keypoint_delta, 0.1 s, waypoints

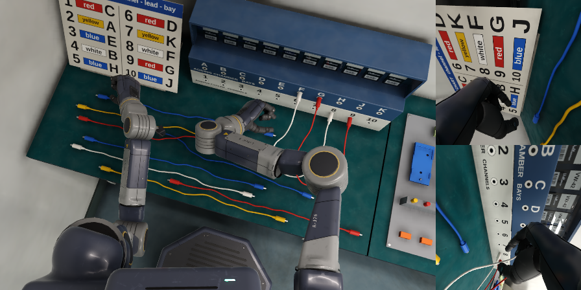R 142 1040 372, 79 60 -13, 19 -3 98, 13, tips 15 27 125, 15 67 126, 6 43 74, -10 40 66, -21 39 59. L -325 1068 484, -75 61 27, -31 3 -95, 13, tips 15 -28 124, 15 -67 125, 6 -44 74, -10 -40 66, -21 -39 59. Base. Camera 1148, -1 96 28, 100 1 0

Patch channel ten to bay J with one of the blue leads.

R502545503492510499492510489t500499499i500500500m500501500r500500500l500500499 L440519518505510483503510493t500501500i500500500m500500500r500500500l500500500 B501500500
